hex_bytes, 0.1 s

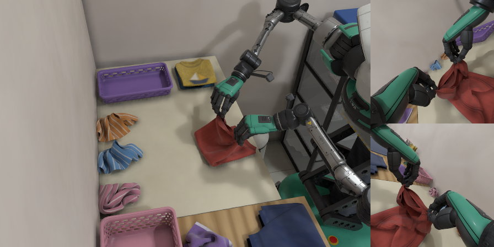R 138 876 961, -26 91 -31, -59 -41 -69, 0, tips 17 45 122, 22 56 125, 4 55 125, -12 50 122, -27 52 109. L 191 876 839, -41 91 4, 91 41 -9, 0, tips 14 -46 121, 22 -56 125, 4 -53 123, -12 -51 122, -28 -53 109. Base. Camera 1772, 0 69 72, 100 0 0

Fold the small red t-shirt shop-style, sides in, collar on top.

7E77A67F27AB80A801FFF80080080080080080080080080080080080080080080084D82580B84C8137F5FFF800800800800800800800800800800800800800800800800800800
